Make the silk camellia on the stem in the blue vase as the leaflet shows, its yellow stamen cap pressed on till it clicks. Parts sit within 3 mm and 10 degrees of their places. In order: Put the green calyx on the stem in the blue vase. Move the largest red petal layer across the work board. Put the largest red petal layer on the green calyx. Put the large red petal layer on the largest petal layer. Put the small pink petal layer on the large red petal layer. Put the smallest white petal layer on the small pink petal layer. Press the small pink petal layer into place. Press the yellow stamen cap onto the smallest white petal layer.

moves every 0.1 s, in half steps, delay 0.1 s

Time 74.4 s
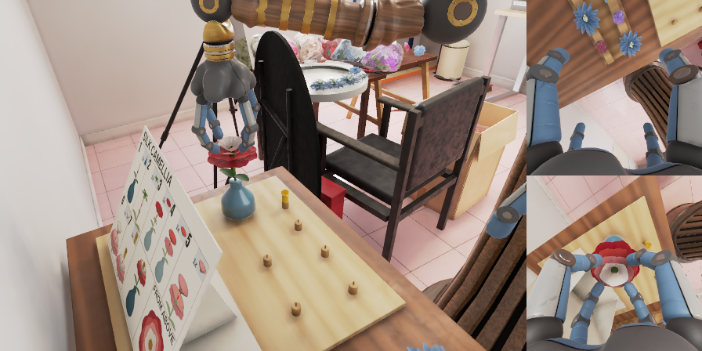C534 R481598426500600500569500427065t500458679i543500679m500543679r457500679e585536418 L581568297500600500431500572196t500610679i610500679m500390679r390500679e638511384

R504480500
R510468501
R532474504
R559488506500502502500t500503500i496500500m500497500r503500500
R583500506498504504500t500509500i491500500m500491500r509500500
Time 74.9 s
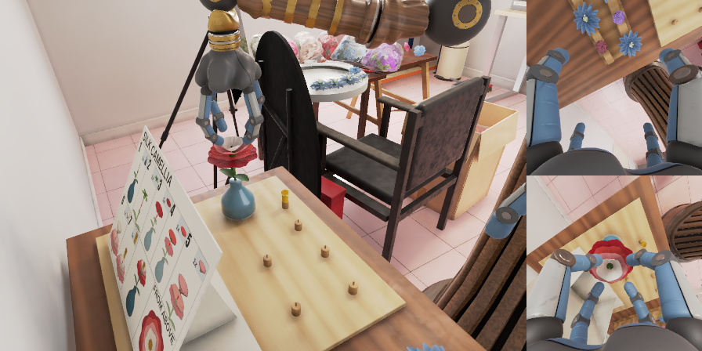C534 R484593426500600500569500427065t500458679i542500679m500542679r457500679e588537419 L580568297500600500431500572196t500610679i610500679m500390679r390500679e638511384

R601514509498506504500t500512500i488500500m500488500r512500500
R605532510498506504500t500512500i488500500m500488500r512500500
R595548509498508504500t500502499i496500498m500496498r504500498
R571568507498508504500t500502499i496500498m500496498r504500498
R542584503498506504500i499500500m500499500r501500500
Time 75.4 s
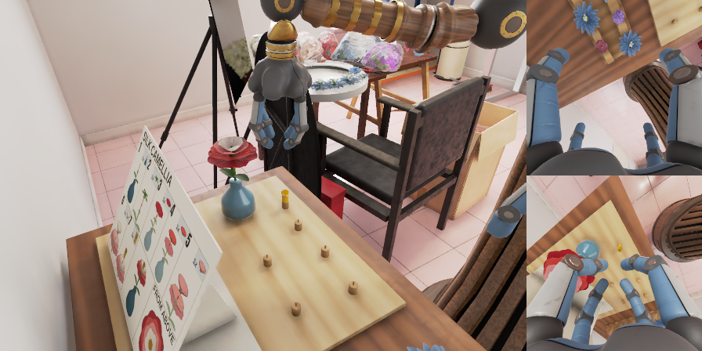C534 R510601428494600500564504423040t500470678i529500678m500530678r470500678e615544433 L581568298500600500431500572196t500610679i610500679m500390679r390500679e638511383

R516592501498504504500t500503500i497500500m500497500r503500500
R500588498498504504500
R496566498
R498542500t500501501i499500501m500499501r501500501
R500518500t500501500i499500500m500499500r501500500
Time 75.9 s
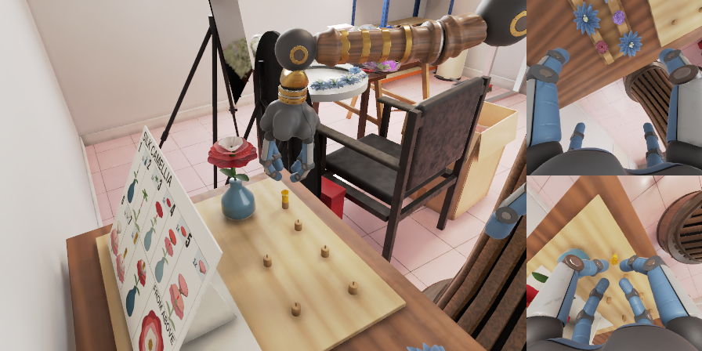C534 R512623428492600499561504421035t500473678i527500678m500527678r473500678e622544437 L580568297500600500431500572196t500610679i610500679m500390679r390500679e638511383

Ri498500500m500499500r501500500
Ri500500501m500500501r500500501
Rt500500501i501500501m500500501r500500501
R502502500
R500516500
